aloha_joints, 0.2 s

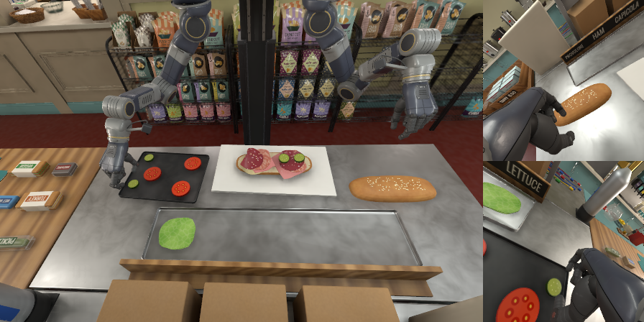R joints 77 39 -63 92 31 -71 8, 500 -426 37, 0 0 -100, 97 -25 0, 29, tips 16 16 107, 16 78 108, 6 44 74, -10 40 66, -22 39 59. L joints 79 39 -40 112 44 -101 -8, 402 425 156, 0 0 -100, -100 -9 0, 18, tips 15 -24 124, 15 -69 125, 6 -43 74, -10 -40 66, -21 -39 60. Torso joints 536. Base. Camera 941 6 617, -67 -7 -74, -5 100 -5
[1.385, 0.677, -0.702, 1.953, 0.774, -1.760, -0.145, 0.18, 0.015, -0.024, 0.124, 0.015, -0.069, 0.125, 0.006, -0.043, 0.074, -0.010, -0.040, 0.066, -0.021, -0.039, 0.060, 1.336, 0.683, -1.107, 1.603, 0.548, -1.241, 0.139, 0.31, 0.016, 0.016, 0.107, 0.016, 0.078, 0.108, 0.006, 0.044, 0.074, -0.010, 0.040, 0.066, -0.022, 0.039, 0.059, 0.536, 0.000, 0.000, 0.000]

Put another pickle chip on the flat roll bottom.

[1.385, 0.677, -0.702, 1.953, 0.774, -1.760, -0.145, 0.18, 0.015, -0.024, 0.124, 0.015, -0.070, 0.125, 0.006, -0.043, 0.074, -0.010, -0.040, 0.065, -0.021, -0.039, 0.060, 1.335, 0.680, -1.108, 1.603, 0.544, -1.241, 0.141, 0.31, 0.016, 0.017, 0.107, 0.016, 0.078, 0.108, 0.006, 0.044, 0.074, -0.010, 0.040, 0.066, -0.021, 0.039, 0.059, 0.536, 0.000, 0.000, 0.000]
